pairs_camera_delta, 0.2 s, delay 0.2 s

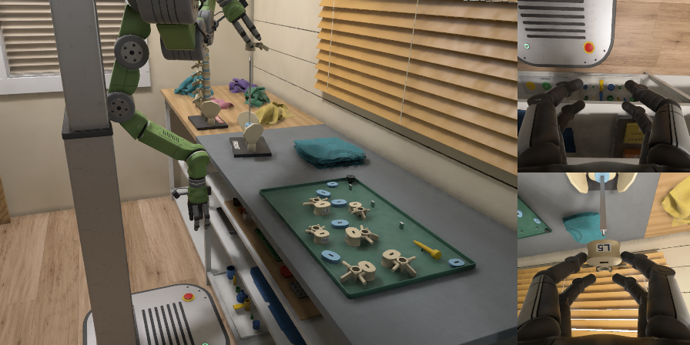R -19 -469 1536, 57 72 40, -15 -39 91, 47, tips 18 -31 147, 18 32 147, -18 21 145, -18 -20 145. L -221 180 1598, -2 92 39, -35 -37 86, 59, tips 18 38 146, 18 -38 147, -18 -38 146, -18 38 147. Base. Camera 1320, 2 -92 -39

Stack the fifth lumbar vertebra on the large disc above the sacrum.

R: position x=-4 y=+19 z=+7 rotation rx=+0.5 ry=+1.3 rz=-3.1 grip=-14 thumb thumb_x=+0 thumb_y=+5 thumb_z=-1 index index_x=+0 index_y=-8 index_z=-1 middle middle_x=+0 middle_y=+4 middle_z=+1 ring ring_x=+0 ring_y=-4 ring_z=+1 | L: position x=+0 y=+0 z=+0 grip=+1 thumb thumb_x=+0 thumb_y=+0 thumb_z=+0 index index_x=+0 index_y=-1 index_z=+0 middle middle_x=+0 middle_y=+0 middle_z=+0 ring ring_x=+0 ring_y=+0 ring_z=+0 | base forward=+0 left=+0 turn_left=+0.0
